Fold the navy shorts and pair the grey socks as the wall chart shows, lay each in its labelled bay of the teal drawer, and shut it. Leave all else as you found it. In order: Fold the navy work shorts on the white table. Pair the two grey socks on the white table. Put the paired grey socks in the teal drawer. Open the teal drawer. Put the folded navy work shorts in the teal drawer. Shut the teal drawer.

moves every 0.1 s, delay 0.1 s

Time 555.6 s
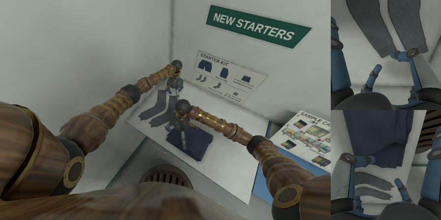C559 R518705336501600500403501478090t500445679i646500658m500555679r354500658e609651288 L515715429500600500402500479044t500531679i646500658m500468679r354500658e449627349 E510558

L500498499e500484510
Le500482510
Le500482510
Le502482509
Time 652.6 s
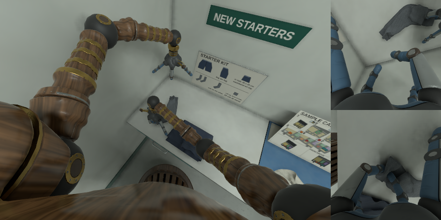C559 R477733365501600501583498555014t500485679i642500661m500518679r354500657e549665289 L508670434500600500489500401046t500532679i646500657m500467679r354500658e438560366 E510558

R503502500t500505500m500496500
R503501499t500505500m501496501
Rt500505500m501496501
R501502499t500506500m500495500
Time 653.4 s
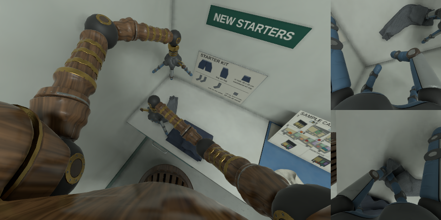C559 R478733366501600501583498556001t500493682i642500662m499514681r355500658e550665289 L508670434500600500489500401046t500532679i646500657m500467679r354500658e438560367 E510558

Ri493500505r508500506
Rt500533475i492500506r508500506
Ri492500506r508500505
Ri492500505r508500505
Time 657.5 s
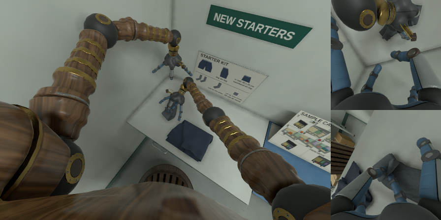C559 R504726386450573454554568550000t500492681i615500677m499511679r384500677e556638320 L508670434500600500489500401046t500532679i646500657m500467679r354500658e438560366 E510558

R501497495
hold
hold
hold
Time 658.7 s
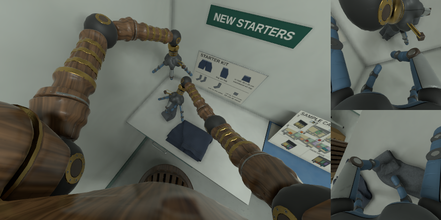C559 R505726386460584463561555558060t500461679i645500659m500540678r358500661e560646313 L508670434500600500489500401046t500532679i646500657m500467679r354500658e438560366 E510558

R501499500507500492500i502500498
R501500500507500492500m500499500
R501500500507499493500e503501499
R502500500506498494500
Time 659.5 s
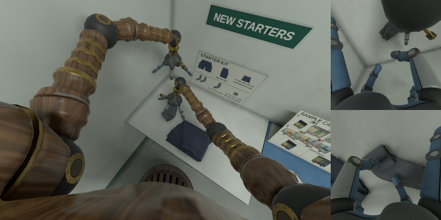C559 R507727388481596481568527568061t500460679i644500659m500540679r354500658e562652306 L508670434500600500489500401046t500532679i646500657m500467679r354500658e438560366 E510558

R502500500506499494500
R501500500505499495500
R501500500503499497500
R501499500502500498500
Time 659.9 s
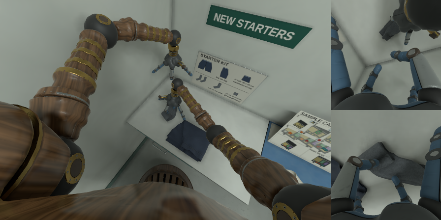C559 R508727389489599488569516571061t500460679i644500659m500540679r354500658e562654303 L508670434500600500489500401046t500532679i646500657m500467679r354500658e438560366 E510558

R501499499502500498500
hold
R501499499500500500500
hold
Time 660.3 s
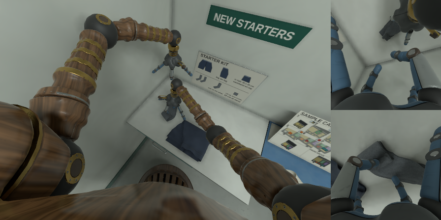C559 R508727390491599490569514571061t500460679i644500659m500540679r354500658e562655303 L508670434500600500489500401046t500532679i646500657m500467679r354500658e438560366 E510558

Rt500501500i502500498m500499500 L501498499
R500497498t500504499i501500499m500494498r501500501 L502494500
R500493498t500502500i502500498m500498500r500500499 L503488502
R500490498501501500500t500504499i502500498m500495499r501500500 L505482504500499500500
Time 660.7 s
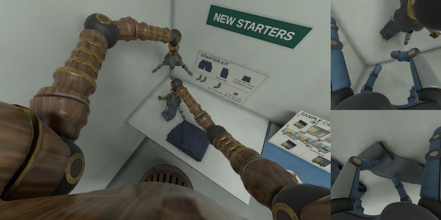C559 R508726389490599490569514571055t500462679i643500660m500537678r354500658e562655303 L509668434500600500489500401046t500532679i646500657m500467679r354500658e438560366 E510558

R500489498t500499500i504500496m500501500r499500499 L507477505
R499490497501502499500t500499500m500501500 L506471505
R498492496501502498500 L505466504e512489499
R496495492501503498500 L504463503e511485498
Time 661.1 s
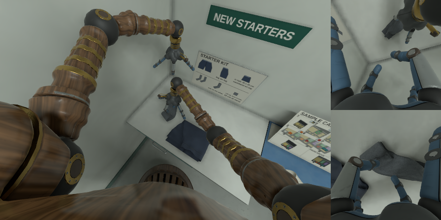C559 R508723389491599491571513570055t500463679i643500660m500537678r354500657e563655302 L511659437500600500489500401046t500532679i646500657m500467679r354500658e440556366 E510558

R494496490502503498500 L503462501
R492496488502503498500 L503462499
R491497487502503498500 L502462499
R491499487501503498500 L502462500e508487497
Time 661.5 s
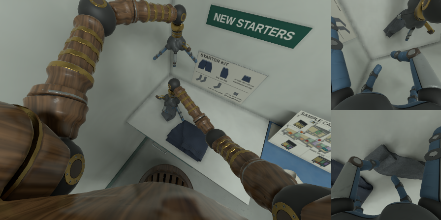C559 R505720385494600495574508566055t500462679i643500660m500537678r354500657e562658299 L512641438500600500489500401046t500532679i646500657m500467679r354500658e441548364 E510558

R492499488502503498500 L502463500e510487497
R492499489502503498500 L502462499e510487497
R493500489502503497500 L502461499
R493501490503503496500 L502461498
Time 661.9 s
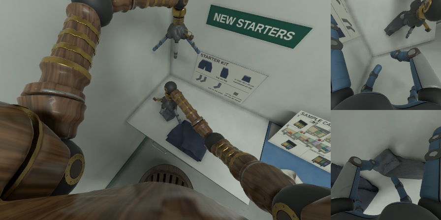C559 R501720380497600498578504563055t500462679i643500660m500537678r354500657e560661295 L513624439500600500489500401046t500532679i646500657m500467679r354500658e442539363 E510558

R493502490503503496500 L502462498
R494503491502502497500 L501467498
R496503492502502498500 L501471499e512493497
R497502494502502498500 L501479498e512495498
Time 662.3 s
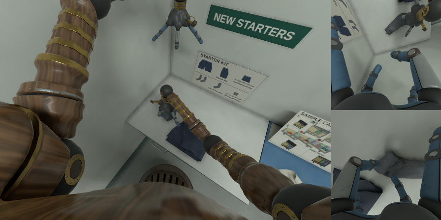C559 R498722377502600501580497559055t500462679i643500660m500537678r354500657e559663292 L513608439500600500490500401046t500532679i646500657m500467679r354500658e443533361 E510558

R498501496 L502485498e510499499
L500492498
hold
hold
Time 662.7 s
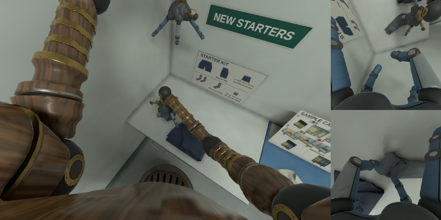C559 R497722376504600503581495558055t500462679i643500660m500537678r354500657e558663291 L514603439500600500489500401046t500532679i646500657m500467679r354500658e444529360 E510558

hold
R500499498 L501499498
hold
R500499499
R500500500
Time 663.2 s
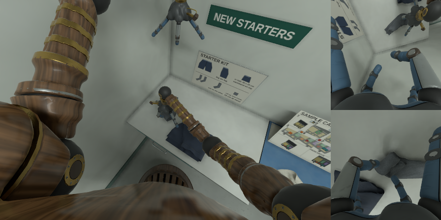C559 R497722376504600503581495558055t500462679i643500660m500537678r354500657e558664291 L514603439500600500489500401046t500532679i646500657m500467679r354500658e444530360 E510558

hold
hold
hold
R501501499 L500499498
R501503498
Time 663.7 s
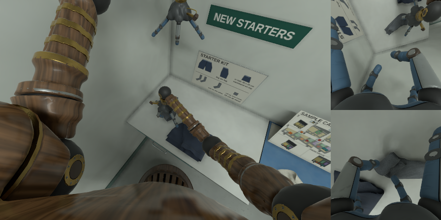C559 R497723376504600503581495558055t500462679i643500660m500537678r354500657e558663291 L514603439500600500490500401046t500532679i646500657m500467679r354500658e444530360 E510558

R500505498501500499500
R500507498
R500510498501501499500
R501511498501501498500
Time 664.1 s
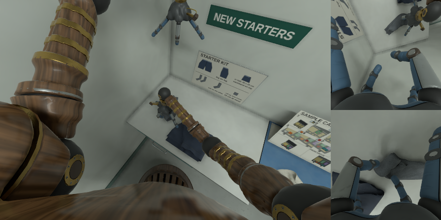C559 R497725376505600503581494558055t500462679i643500660m500537678r354500657e557664291 L514603439500600500490500401046t500532679i646500657m500467679r354500658e444530360 E510558

R501510498
R500508499501500499500
R500506499
R501504498
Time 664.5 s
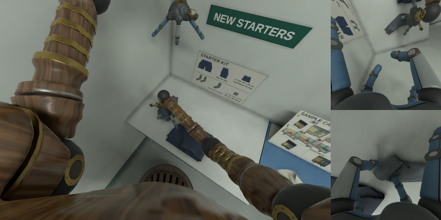C559 R497730376507600504581492558055t500462679i643500660m500537678r354500657e557664290 L514603439500600500490500401046t500532679i646500657m500467679r354500658e444530360 E510558

R501502498501500500500
R500500499
Rm500501501
hold
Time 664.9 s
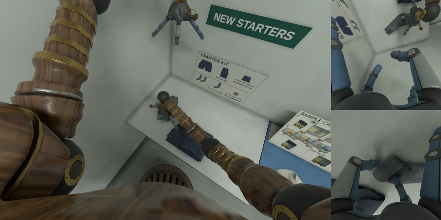C559 R497731376507600505581491557055t500462679i643500660m500537678r354500657e556665289 L514603439500600500490500401046t500532679i646500657m500467679r354500658e444530360 E510558

hold
hold
R501499500
hold
hold
Rm499501500
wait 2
R501500499m500501500
R501501499
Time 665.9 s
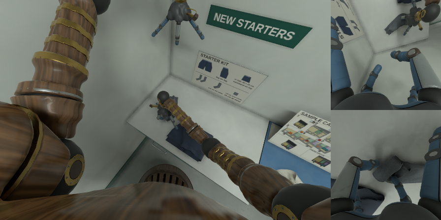C559 R497731376507600505581491557056t500462679i643500660m499538679r354500657e556664289 L514603439500600500490500401046t500532679i646500657m500467679r354500658e444530360 E510558

hold
hold
R501500499
R501501499
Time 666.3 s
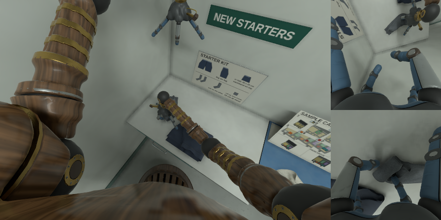C559 R497732376507600505581491557056t500462679i643500660m500538679r354500657e556664289 L514603439500600500490500401046t500532679i646500657m500467679r354500658e444530360 E510558

hold
R500501499m501501501
hold
hold
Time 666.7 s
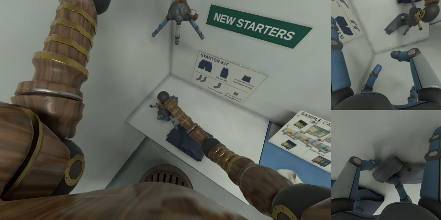C559 R497732376507600505581491557055t500462679i643500660m500537679r354500657e556665289 L514603439500600500490500401046t500532679i646500657m500467679r354500658e444530360 E510558

Rt500502500i503500497m500499500
R502500500t500504500m500496500
R503500500499500500500t500504500m500496500
R503500501t500504500m500496500
R502500501499499501500t500504500m500496500
R502500500t500504500
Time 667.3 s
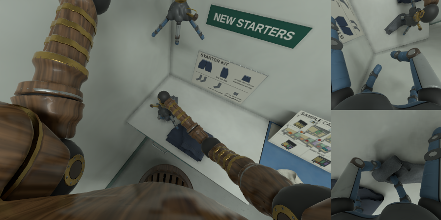C559 R498732377508600505581491557047t500467679i642500661m500533678r354500657e556664290 L514603439500600500490500401046t500532679i646500657m500467679r354500658e444530360 E510558

R503501500499500500500t500504501m501497501
R503501500499500500500t500504500m501497501
R502500500499499500500t500505500m500497501
R502501500t500506500m500496501
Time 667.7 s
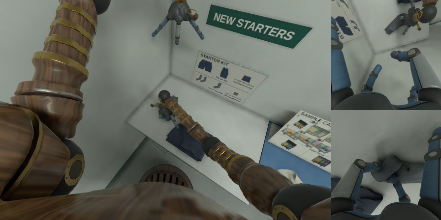C559 R499732377508600504581492558038t500471679i642500661m500529678r354500657e557664291 L514603439500600500490500401046t500532679i646500657m500467679r354500658e444530360 E510558

R503501500t500505500m500496500
R503501501499500501500t500506500m501496500
R502501500499499501500t500506499m501496500
R502501500t500506500m501496501
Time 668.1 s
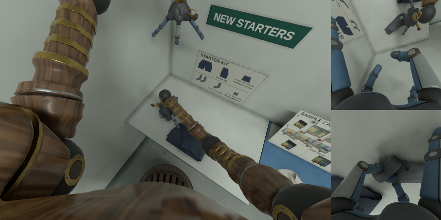C559 R500732378507600503581493559026t500479679i642500661m499524678r354500657e557663292 L514603439500600500490500401046t500532679i646500657m500467679r354500658e444530360 E510558

R503501500499500500500t500505500m501496501
R503501501t500505500m501496501
R502501500499499501500t500507499m501495500
R502501500499499501500t500507499m501495500
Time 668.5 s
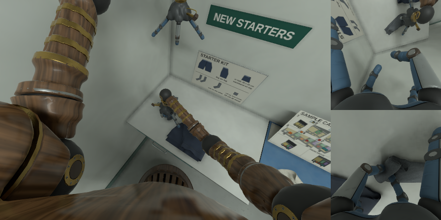C559 R501732379507600502580493559016t500484680i642500661m499519679r354500657e557663293 L514603439500600500490500401046t500532679i646500657m500467679r354500658e444530360 E510558

R503501500t500508499m501500500
R503501501499499500500t500509495i503500497m501490495r501500501
R503502501t500521487i500500499m501474484r506500505
R503501500499500500500t500529478i497500503m501461472r507500506
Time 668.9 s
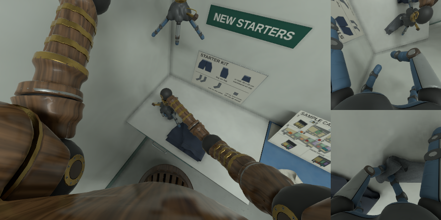C559 R502732379507600501579494560011t500487681i642500661m499517679r354500657e557662293 L514603439500600500490500401046t500532679i646500657m500467679r354500658e444530360 E510558

Rt500531477i494500504m501459469r508500506
Ri494500504r508500506
Ri493500505m500461470r508500506
R501501499i492500505r508500505
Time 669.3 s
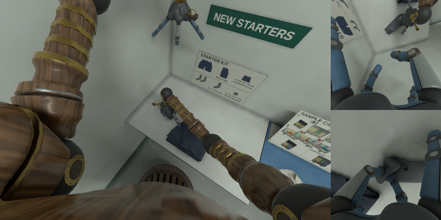C559 R502732380507600500579495561006t500489679i634500667m500514677r363500665e557662294 L514603439500600500490500401046t500532679i646500657m500467679r354500658e444530360 E510558

Ri492500505r508500505
Ri493500504r508500505
Ri493500504r508500505
Rr509500505
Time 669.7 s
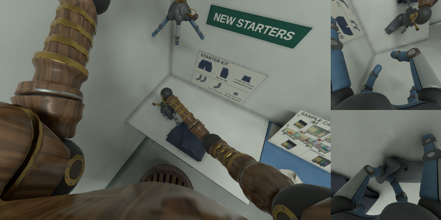C559 R502732380507600500579495561006t500489679i626500672m500514677r372500671e557662294 L514603439500600500490500401046t500532679i646500657m500467679r354500658e444530360 E510558

Ri496500502
Ri497500501r504500502
Rr503500501
Ri497500501
Ri497500501r502500501
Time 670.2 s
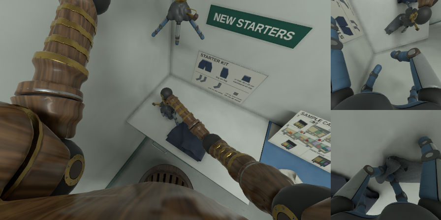C559 R502732380507600500579495561006t500489679i618500676m500514677r383500677e557662294 L514603439500600500490500401046t500532679i646500657m500467679r354500658e444530360 E510558

R501499499
R501498499500499501500
R501497499499499502500
R502494500498498504500
R502490501498497505500
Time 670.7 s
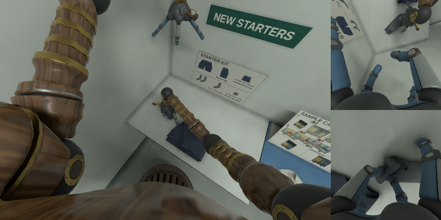C559 R502731380506600499579496562006t500489679i616500677m500514677r384500677e558662294 L514603439500600500490500401046t500532679i646500657m500467679r354500658e444530360 E510558

R503487502498496506500
R503487503497495506500
R503488504496495507500
R504490505496495507500
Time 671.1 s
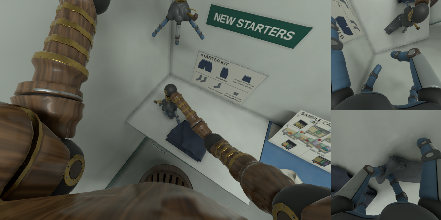C559 R503726381497600495575505566005t500489679i616500677m500514677r384500677e560661295 L514603439500600500489500401046t500532679i646500657m500467679r354500658e444529360 E510558

R505492506495493506500
R504493507495492505500
R504493509494492504500
R505493509494491504500
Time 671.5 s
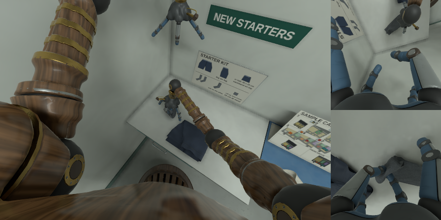C559 R504723383490599489568515572005t500489679i616500677m499514677r384500677e561658300 L514603439500600500490500401046t500532679i646500657m500467679r354500658e444529360 E510558

R505494510494491505500
R505496510494491505500
R505496510495491505500
R506497510495492505500
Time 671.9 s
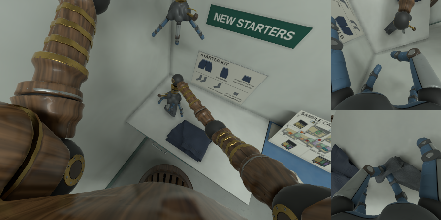C559 R506721388485596476554528579005t500489680i616500677m498513677r384500677e560650309 L514603439500600500490500401046t500532679i646500657m500467679r354500658e444529359 E510558

R505499509494491504500
R504500509494491503500
R504501509495491502500
R504501508496492502500
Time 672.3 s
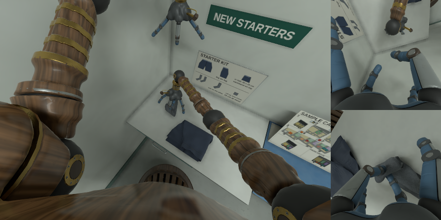C559 R508721392483592465541539583005t500488680i616500677m497513677r384500677e556639319 L514603438500600500490500401046t500532679i646500657m500467679r354500658e444529359 E510558

R503500507497493501500
R503500505498495501500
R502498499499497501500e463455521
R502497495500498500500e478474510
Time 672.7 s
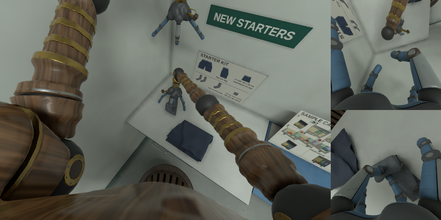C559 R509722396485589458531545584005t500488680i616500677m497512676r384500677e543621330 L514603438500600500490500401046t500532679i646500657m500467679r354500658e444529359 E510558

hold
hold
hold
hold
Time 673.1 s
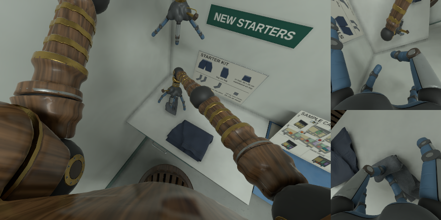C559 R509722397485589457529545584005t500488680i616500677m497512676r384500677e537614333 L514603438500600500490500401046t500532679i646500657m500467679r354500658e444529359 E510558

hold
hold
hold
R502497494501499500500e507508497
R502497495502499500500e512515495
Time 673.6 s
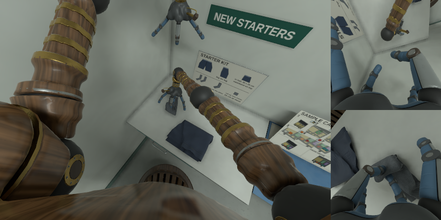C559 R509722397486589458529545585005t500488680i616500677m497512676r384500677e537614333 L514603438500600500489500401046t500532679i646500657m500467679r354500658e444529359 E510558

R503498496503498499500e512514495
R503499498504497499500e508510496
R503500499504496499500
R503501501505495499500
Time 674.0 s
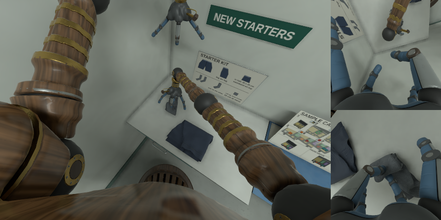C559 R510723398489592461526540588005t500488680i616500677m496512676r384500677e543622330 L514603438500600500490500401046t500532679i646500657m500467679r354500658e444529359 E510558

R502501502506495499500
R503501501505495499500
R503500502504496499500
R502500501504497499500
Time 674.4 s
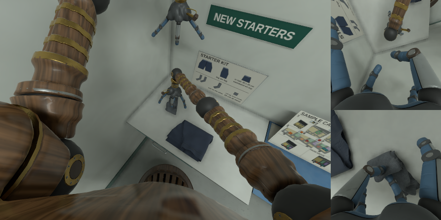C559 R511724401493594468520533592005t500488680i616500677m496512676r384500677e546627327 L514603438500600500490500401046t500532679i646500657m500467679r354500658e444529359 E510558

R501500500504497500500
R502500499
R502498499501499500500
R501498498
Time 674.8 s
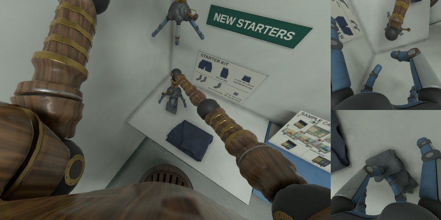C559 R511725402494596471517529594005t500488680i616500677m496513676r384500677e548629326 L514603438500600500490500401046t500532679i646500657m500467679r354500658e444529359 E510558

hold
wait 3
R501498496
R501497495
hold
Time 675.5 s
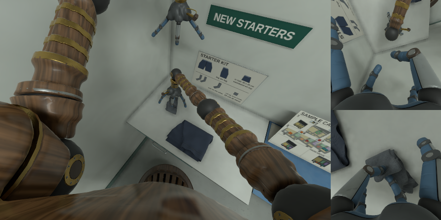C559 R511725402495596471517529594005t500488680i616500677m495513676r384500677e548629326 L514603438500600500490500401046t500532679i646500657m500467679r354500658e444529359 E510558

hold
hold
hold
R501499498501500500500t500529478i501500500m505465473r499500499
Rt500513488i510500495m505482486r490500495
